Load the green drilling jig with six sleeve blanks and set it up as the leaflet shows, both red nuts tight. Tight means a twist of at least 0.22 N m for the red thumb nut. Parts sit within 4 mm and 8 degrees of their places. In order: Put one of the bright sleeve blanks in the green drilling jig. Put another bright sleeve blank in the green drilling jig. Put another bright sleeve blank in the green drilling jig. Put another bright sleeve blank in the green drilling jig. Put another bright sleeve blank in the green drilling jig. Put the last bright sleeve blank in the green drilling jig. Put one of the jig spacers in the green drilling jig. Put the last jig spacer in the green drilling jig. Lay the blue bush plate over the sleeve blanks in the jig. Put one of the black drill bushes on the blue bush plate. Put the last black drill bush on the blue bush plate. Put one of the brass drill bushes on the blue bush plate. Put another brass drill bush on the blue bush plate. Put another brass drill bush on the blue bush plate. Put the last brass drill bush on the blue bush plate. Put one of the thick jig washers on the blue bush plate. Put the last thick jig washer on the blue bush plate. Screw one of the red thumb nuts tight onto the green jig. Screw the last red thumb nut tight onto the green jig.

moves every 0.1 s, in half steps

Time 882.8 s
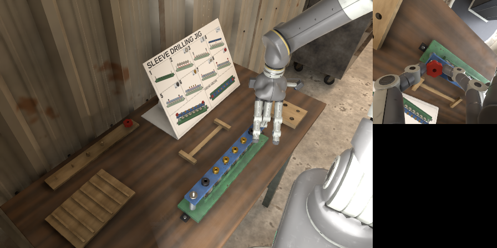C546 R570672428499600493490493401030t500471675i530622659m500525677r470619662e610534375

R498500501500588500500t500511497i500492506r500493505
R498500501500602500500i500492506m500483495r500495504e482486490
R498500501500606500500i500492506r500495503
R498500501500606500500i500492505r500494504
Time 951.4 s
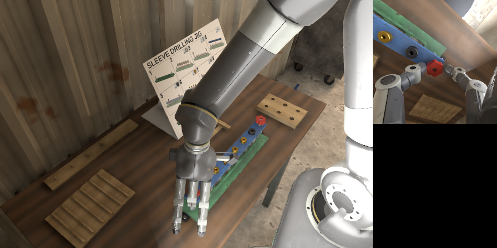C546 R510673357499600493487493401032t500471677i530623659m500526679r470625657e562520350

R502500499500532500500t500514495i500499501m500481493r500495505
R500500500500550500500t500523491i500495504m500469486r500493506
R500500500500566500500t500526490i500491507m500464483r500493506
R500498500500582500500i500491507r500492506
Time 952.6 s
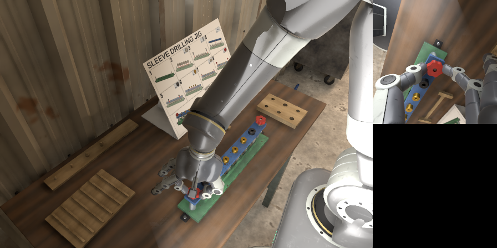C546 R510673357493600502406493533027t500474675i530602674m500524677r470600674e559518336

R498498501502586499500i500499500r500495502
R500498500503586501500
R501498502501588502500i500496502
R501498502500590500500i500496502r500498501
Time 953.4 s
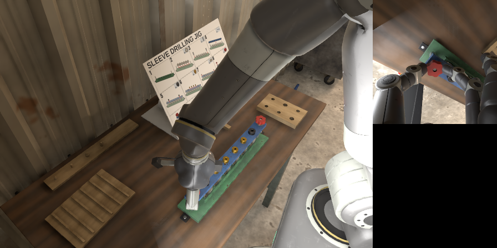C546 R510673357502600507518492598027t500473675i530598675m500524677r470595676e552519327

R501498502500576500500
R503498501500564500500
R501500502500550500500
R501498502500538500500
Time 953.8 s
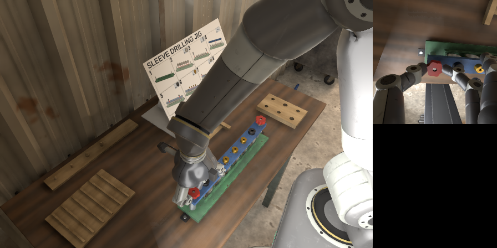C546 R510673357504600506559493580027t500473675i530597676m500524677r470594676e550520325

R501498502502526499500
hold
R501500502500504500500
hold
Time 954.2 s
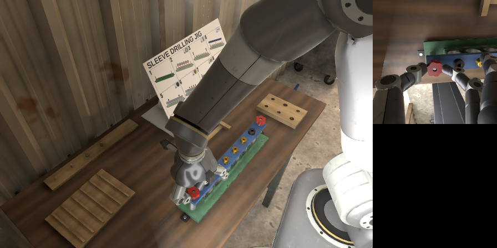C546 R510673357506600505570492571027t500473675i530597676m500524677r470594676e549520324

Rt500523491i500499500m500466484
Rt500511496m500483494
R501498502t500499500i500501500m500500501
Rt500498500i500501500m500501500
Rt500498500m500503500
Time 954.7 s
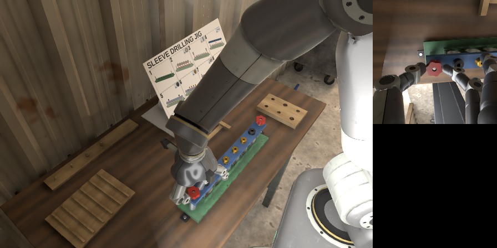C546 R510673357506600505570492571032t500470676i530597676m500525678r470594676e549520324

Rt500497500m500504500
Rt500495500i500509495m500507500r500510495
Rt500494500i500515491r500519490
Rt500497500i500520487m500504500r500523486
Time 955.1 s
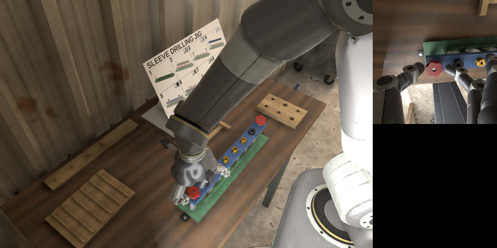C546 R510673357506600505571492570043t500466676i530607670m500532678r470607670e549520324

Ri500518487r500519487
Ri500514490r500510492
R502492499i500509493r500508493
R500478500
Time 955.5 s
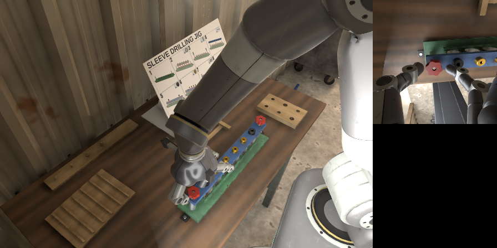C546 R510672357506600505571492570044t500465676i530624658m500532678r470622659e550520324

R501458502
R501444502
R500434500
R500430500
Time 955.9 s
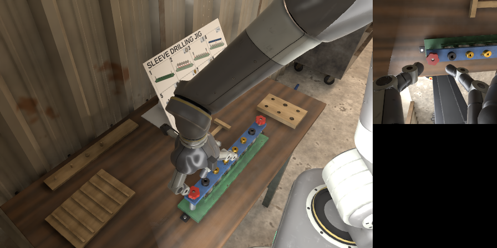C546 R510659357505600505571493570044t500465676i530624657m500532678r470624657e563516323

R500438500
R500454500
R500472500
hold
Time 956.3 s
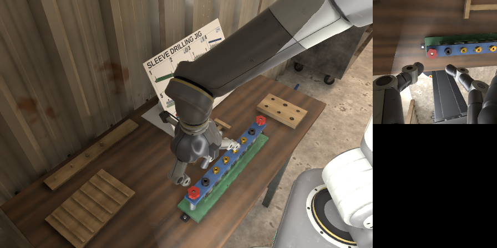C546 R510650357505600505571493570044t500465676i530624657m500532678r470624657e573514324

hold
hold
hold
hold
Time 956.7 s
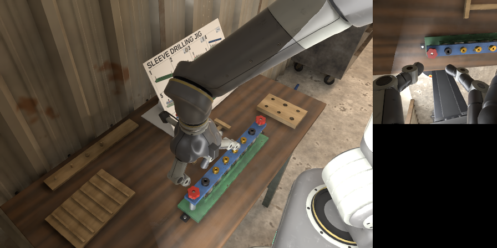C546 R510650357506600505571492570044t500465676i530624657m500532678r470624657e573514324

hold
hold
hold
hold
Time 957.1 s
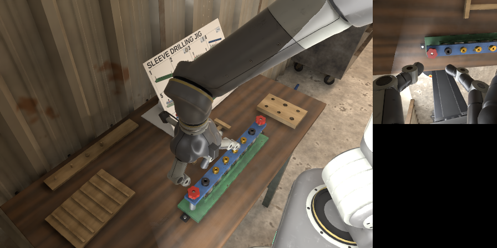C546 R510650357506600505571492570044t500465676i530624657m500532678r470624657e573514324

done
